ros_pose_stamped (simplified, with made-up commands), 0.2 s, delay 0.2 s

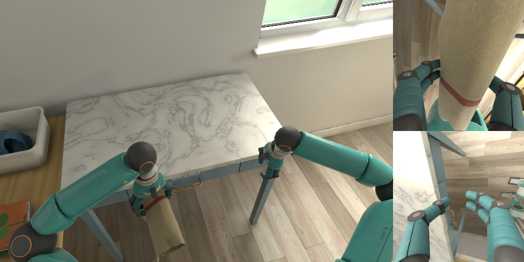R 539 -246 953, 26 1 -97, -97 -4 -26, 28, tips 0 -23 146, 12 22 147, -12 22 147. L 452 151 1010, 0 0 -100, 30 -95 0, 65, tips 0 43 146, 12 -37 146, -12 -40 147. Base. Camera 64 101 1748, 65 -14 -75, -21 -98 0
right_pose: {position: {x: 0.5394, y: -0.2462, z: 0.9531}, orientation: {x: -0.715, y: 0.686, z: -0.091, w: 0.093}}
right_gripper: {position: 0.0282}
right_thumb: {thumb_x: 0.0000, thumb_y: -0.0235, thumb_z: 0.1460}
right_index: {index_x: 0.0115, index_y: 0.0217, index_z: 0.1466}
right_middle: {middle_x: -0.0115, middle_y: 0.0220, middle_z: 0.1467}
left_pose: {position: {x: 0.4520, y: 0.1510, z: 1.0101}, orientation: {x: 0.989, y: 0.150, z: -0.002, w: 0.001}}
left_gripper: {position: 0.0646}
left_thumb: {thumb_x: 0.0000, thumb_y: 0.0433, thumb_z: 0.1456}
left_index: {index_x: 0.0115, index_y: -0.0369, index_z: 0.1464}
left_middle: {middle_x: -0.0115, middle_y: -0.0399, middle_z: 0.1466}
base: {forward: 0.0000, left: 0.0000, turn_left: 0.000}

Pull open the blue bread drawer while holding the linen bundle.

right_pose: {position: {x: 0.5393, y: -0.2461, z: 0.9530}, orientation: {x: -0.715, y: 0.686, z: -0.091, w: 0.094}}
right_thumb: {thumb_x: 0.0000, thumb_y: -0.0243, thumb_z: 0.1458}
right_index: {index_x: 0.0115, index_y: 0.0225, index_z: 0.1466}
right_middle: {middle_x: -0.0115, middle_y: 0.0219, middle_z: 0.1468}
left_pose: {position: {x: 0.4517, y: 0.1509, z: 1.0107}, orientation: {x: 0.989, y: 0.150, z: -0.002, w: 0.001}}
left_gripper: {position: 0.0497}
left_thumb: {thumb_x: 0.0000, thumb_y: 0.0322, thumb_z: 0.1446}
left_index: {index_x: 0.0115, index_y: -0.0279, index_z: 0.1454}
left_middle: {middle_x: -0.0115, middle_y: -0.0295, middle_z: 0.1454}
base: {forward: -0.0175, left: -0.0062, turn_left: -0.002}
